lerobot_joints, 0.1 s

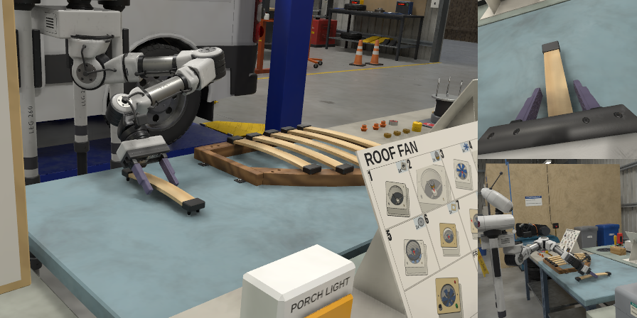R joints -45 99 100 128 142 76 -96, 775 -112 26, 78 1 -63, 1 -100 0, 62. Torso joints 540. Base. Camera 1738 -782 479, -69 65 -31, 67 74 6
{"j1.pos": -45.1, "j2.pos": 98.7, "j3.pos": 100.1, "j4.pos": 127.7, "j5.pos": 142.0, "j6.pos": 75.7, "j7.pos": -95.8, "grip.pos": 56, "t1.pos": 540.3, "forward.pos": 0.0, "left.pos": 0.0, "turn_left.pos": 0.0}

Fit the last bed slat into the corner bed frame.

{"j1.pos": -45.0, "j2.pos": 98.5, "j3.pos": 100.4, "j4.pos": 127.5, "j5.pos": 142.4, "j6.pos": 75.6, "j7.pos": -95.8, "grip.pos": 56, "t1.pos": 540.3, "forward.pos": 0.0, "left.pos": 0.0, "turn_left.pos": 0.0}
